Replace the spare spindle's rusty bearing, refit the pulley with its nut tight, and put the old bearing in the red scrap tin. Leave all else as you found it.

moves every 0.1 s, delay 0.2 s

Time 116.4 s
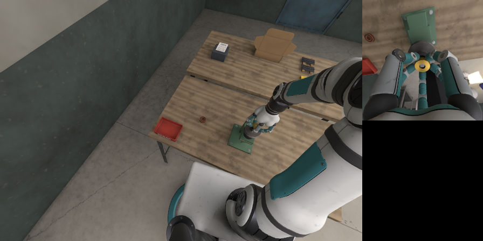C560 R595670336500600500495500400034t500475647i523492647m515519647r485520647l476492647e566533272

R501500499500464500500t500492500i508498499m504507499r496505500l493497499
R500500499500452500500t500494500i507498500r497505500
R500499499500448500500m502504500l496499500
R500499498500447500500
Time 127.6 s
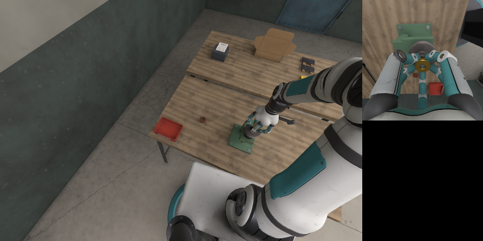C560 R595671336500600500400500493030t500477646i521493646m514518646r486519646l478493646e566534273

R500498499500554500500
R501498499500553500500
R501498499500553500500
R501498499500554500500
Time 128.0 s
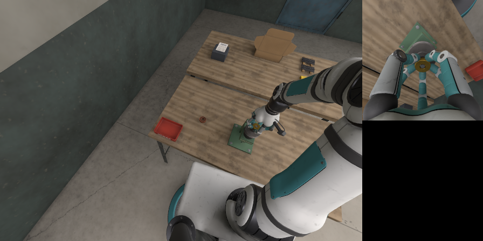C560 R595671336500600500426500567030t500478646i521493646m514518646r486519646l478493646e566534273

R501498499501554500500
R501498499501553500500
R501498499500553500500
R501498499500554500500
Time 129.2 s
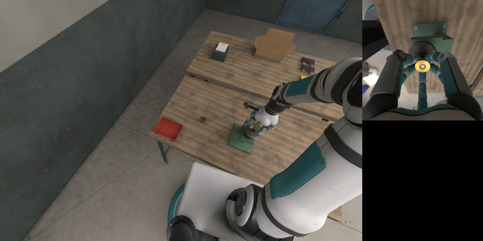C560 R595671336500600500600500502030t500477646i521493646m514518646r486519646l478493646e566534273

R501498498500554500500
R501498498500553500500
R501498498500553500500t500507497i490502496m494493496r506492496l509502496
R501498498500554500500t500501500i499500500m500499500r500499500l501500500
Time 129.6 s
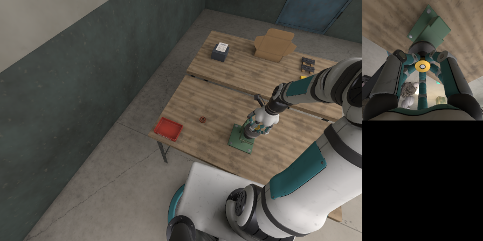C560 R595671336500600500565500424030t500477646i521493646m514518646r486519646l478493646e566534273

R501498498500548500500t500499500i501500500m500501500r500501500l499500500
R501499498500536500500m500501500r500501500
R500499498500518500500t500500499i501500499m500501499r500501499l500500499
R500499499500498500500t500500499r499500499l500500499
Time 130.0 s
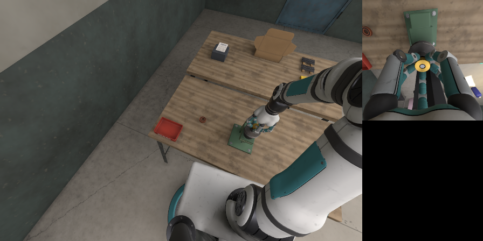C560 R595671336500600500497500400034t500475647i523492647m515519646r485521647l476492647e566534273

R500499499500479500500t500496499i505499499m503504499r497503499l496498499
R500500499500462500500t500492499i507498500m504506500r496505500l493497499
R500499498500452500500t500493500m504505501l494498500
R501499498500449500500t500497501m502503501
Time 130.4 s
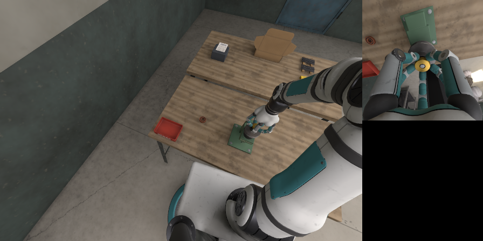C560 R595671336500600500502500400036t500474646i524492646m515520646r484521646l475492646e566534273

R501499499500449500500l499500501
R500500499500449500500
R500499499500449500500
R501499498500449500500
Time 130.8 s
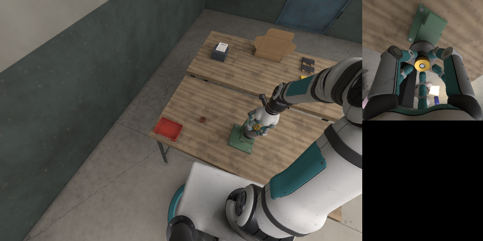C560 R595671336500600500568500427048t500468647i530490646m519525646r481526646l470490646e566534273

R501499499500449500500
R500499499500449500500
R500499499500448501500
R500499498500448501500
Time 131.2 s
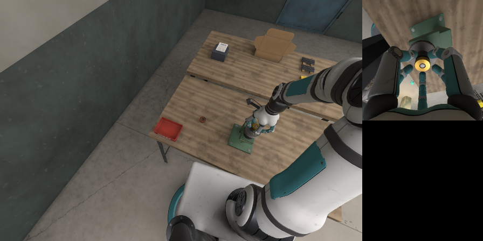C560 R595671336501600500600499494048t500468647i530490647m519525646r481526646l470490647e566534273

R501500499501449500500
R501499499501449500500
R500499499500449500500
R500499499500449500500
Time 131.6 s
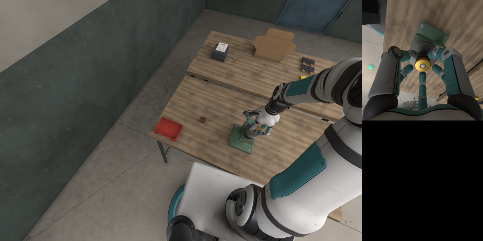C560 R595671336500600501570500572048t500468647i530490647m519525646r481526646l470490647e566534273

R500500499500449500500
R501499498500449500500
R501499498500454500500t500504500i497501500m498498500r502498500l503501500
R500499499500466500500t500507500i494502500m496495500r504495500l506502500
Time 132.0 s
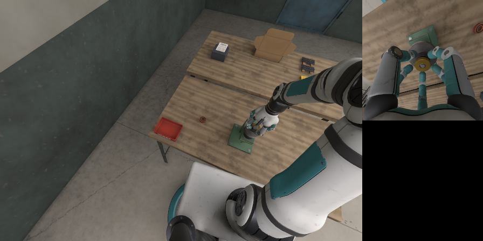C560 R595671336500600500501500600048t500468647i530490647m519525646r481526646l470490647e567534273

R500499499500480500500t500510500i491503500m494493500r505493500l509503500
R500499499500491500500t500506500i490503500m494492500r506491500l510503500
Rt500506500i495502500m497496500r503496500l505502500
Rt500503499i498500499m499498499r501499499l501501499
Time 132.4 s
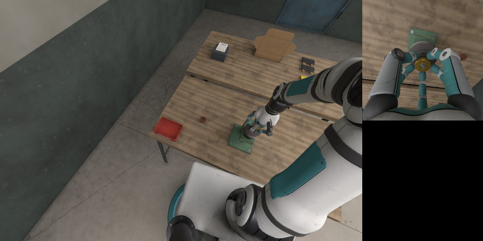C560 R595671336499600500460500592037t500475647i526492647m516521647r484522647l475492647e567534273

Rt500507497i492503496m495493496r505494496l508503496
R501500499500510500500t500512494i485505492m491487492r509488492l515505492
R500500499500531500500t500516492i480506489m488482489r512483489l520506489
R500499499500547500500t500515492m487483488
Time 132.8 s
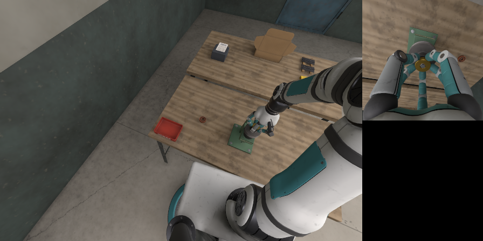C560 R595671336499600500463500593031t500477647i522493647m514519647r486519646l478493647e567534273

R500499499500552500500i481507489m487484489r511484490
R501499499500553500500l519504489
R501499499500553500500
R501499499501553499500
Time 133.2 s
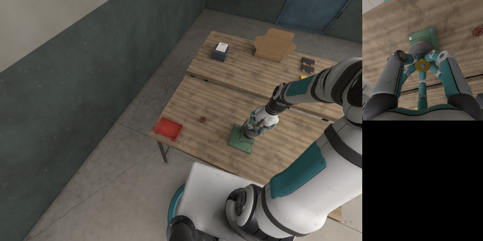C560 R595671336500600500525500597030t500478647i521493646m514518646r487519646l478494646e567534273

R501499499501553499500
R501499499500553500500
R501499499500553501500
R501499499500553500500
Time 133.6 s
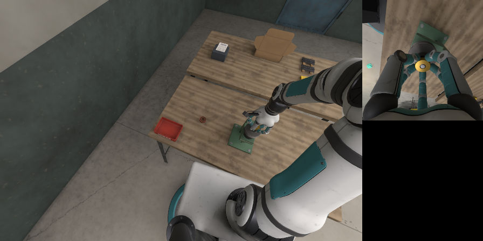C560 R595671336500600500591500542030t500478647i521493646m514518646r487519646l479494646e567534273

R501499499500553500500i482507489m486485489l519504489
R501499499500552500500
R501499498500543500500
R501499498500531499500
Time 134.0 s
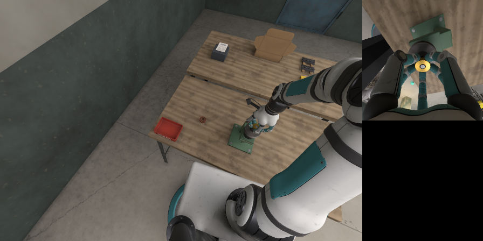C560 R595671336500600500597500475030t500478647i521493646m514519646r486519646l478493646e567534273

R501499498500525499500
R501499498500522500500
R501499498500517500500i483508490l520503489
R501498498500512500500
